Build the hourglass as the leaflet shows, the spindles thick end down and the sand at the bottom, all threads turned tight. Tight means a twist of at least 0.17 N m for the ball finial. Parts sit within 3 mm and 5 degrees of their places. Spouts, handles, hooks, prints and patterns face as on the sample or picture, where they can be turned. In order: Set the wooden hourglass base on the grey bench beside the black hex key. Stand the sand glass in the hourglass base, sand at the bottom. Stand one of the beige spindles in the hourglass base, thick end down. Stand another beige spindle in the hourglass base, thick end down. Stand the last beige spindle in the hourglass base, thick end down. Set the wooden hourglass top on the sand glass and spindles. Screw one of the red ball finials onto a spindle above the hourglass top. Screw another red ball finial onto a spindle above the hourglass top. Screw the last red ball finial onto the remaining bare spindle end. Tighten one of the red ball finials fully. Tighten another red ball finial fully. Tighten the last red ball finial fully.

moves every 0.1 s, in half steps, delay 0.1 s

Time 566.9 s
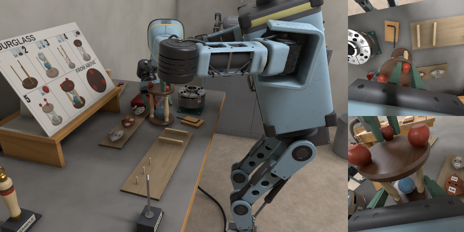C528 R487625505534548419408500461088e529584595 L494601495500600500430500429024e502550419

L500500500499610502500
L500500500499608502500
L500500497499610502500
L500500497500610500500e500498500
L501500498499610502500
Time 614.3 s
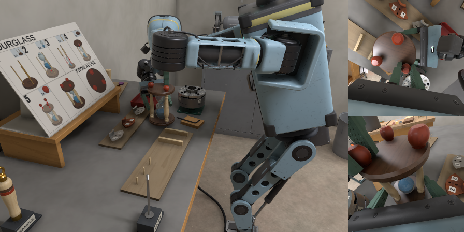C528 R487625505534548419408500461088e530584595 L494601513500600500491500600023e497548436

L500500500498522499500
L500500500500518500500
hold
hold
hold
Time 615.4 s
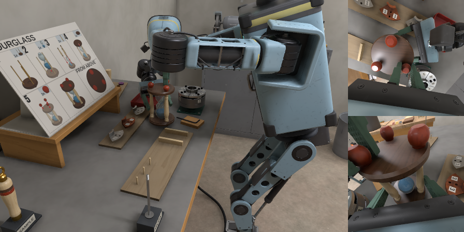C528 R487625505534548419408500461088e530584595 L494601513500600500513500599024e497548436

hold
hold
L500500500500512500500e500492500
L500500500500522500500
L501500498499518502500
L500500497
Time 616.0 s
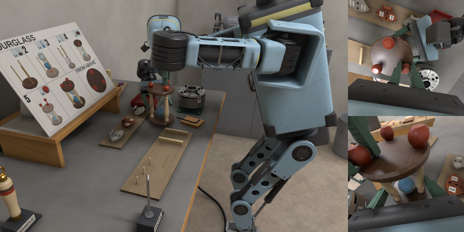C528 R487625505534548419408500461088e530584595 L494601513500600500523500597024e497547436

hold
hold
hold
L500500500498512499500
L500500500498522499500
L500500500500518500500
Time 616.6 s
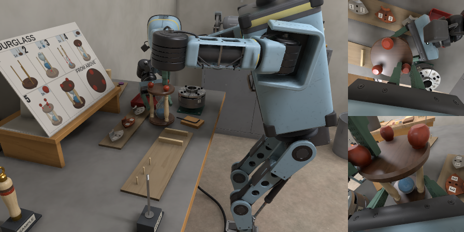C528 R487625505534548419408500461088e529584595 L494601513500600500527500596024e497547436

hold
hold
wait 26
L501500498500502500500
L501500498500510500500
L501500498500516500500
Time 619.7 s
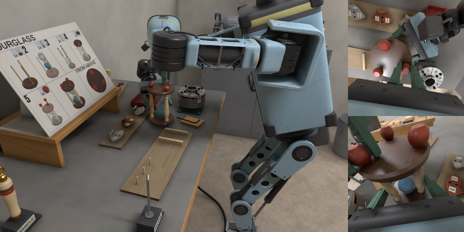C528 R487625505534548419408500461088e529584595 L494601513500600500535500594024e497548436

L498500499500512500500
hold
hold
hold
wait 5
L498500499499510502500
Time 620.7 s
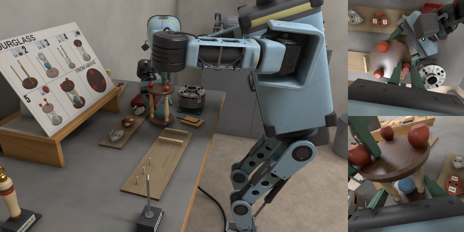C528 R487625505534548419408500461088e529584595 L494601513500600500542500591024e497548436

L498500499499518502500
hold
L501502498500504500500
hold
hold
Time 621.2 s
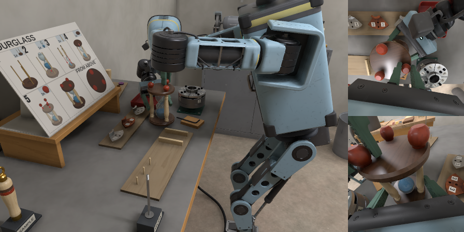C528 R487625505534548419408500461088e529584595 L494601513499600500549500587024e497548436

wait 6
L501502498498510499500
L501502498498518499500
hold
L498500499500504500500
hold
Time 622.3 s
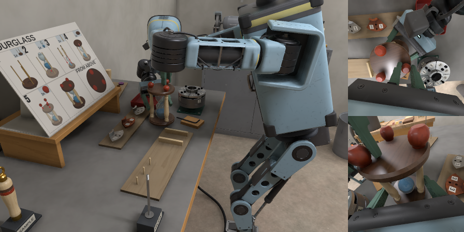C528 R487625505534548419408500461088e529584595 L494601513500600500555500583023e497548436

hold
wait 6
L500500500500510500500
L500500500500518500500
L500500500500512500500
hold
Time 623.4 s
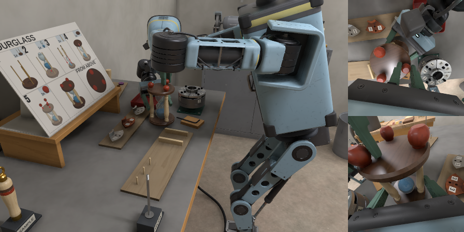C528 R487625505534548419408500461088e529584595 L494601513500600500561500579023e497548436

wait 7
L500500500500502500500
L500500500500510500500
L498500499500516500500
L500500497500512500500
hold
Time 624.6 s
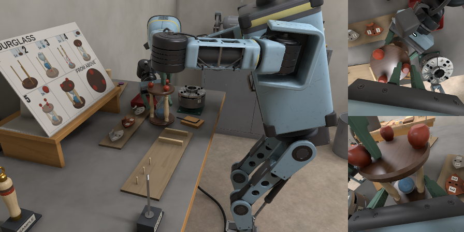C528 R487625505534548419408500461088e529584595 L494601513500600500567500574023e497549436

hold
hold
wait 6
L500502500499510502500
L500502500499518502500
hold
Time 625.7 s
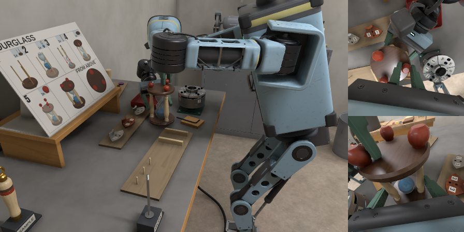C528 R487625505534548419408500461088e529584595 L494601513500600500571500570023e497549436

hold
L500500497500502500500
hold
hold
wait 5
L500500500498510499500
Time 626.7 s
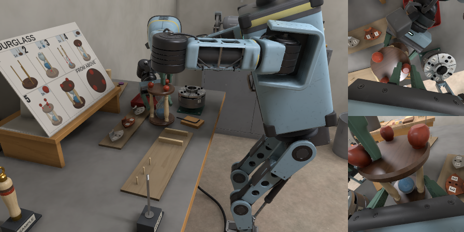C528 R487625505534548419408500461088e529584595 L494601513500600500574500568023e497549436

L500500500498518499500
L500500500500514500500
hold
hold
hold
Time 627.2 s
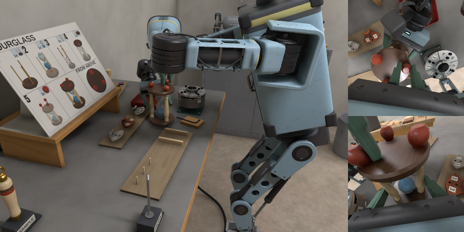C528 R487625505534548419408500461088e530584595 L494601513500600500579500561024e497549436

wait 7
L498500499500506500500
L498500499500508500500
L500500500500506500500
hold
hold
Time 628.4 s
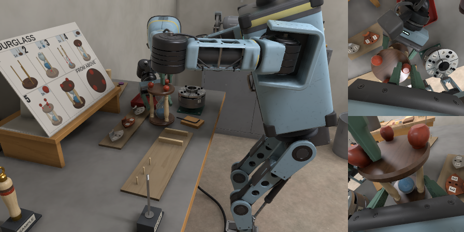C528 R487625505534548419408500461088e529584595 L494601513500600500581500558024e497549436

hold
L498500499500506500500
L498500499500510500500
hold
hold
hold
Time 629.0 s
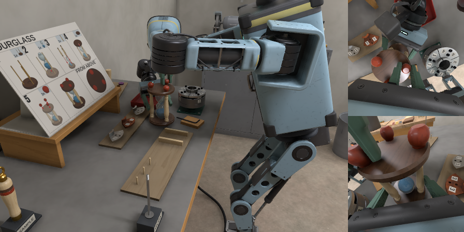C528 R487625505534548419408500461088e529584595 L494601513500600500584500555024e497549436

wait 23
L501500498499498502511
L501500498499488502500
L500500500500470500500
L500500500501438498500e501492498
L500500500501408498500
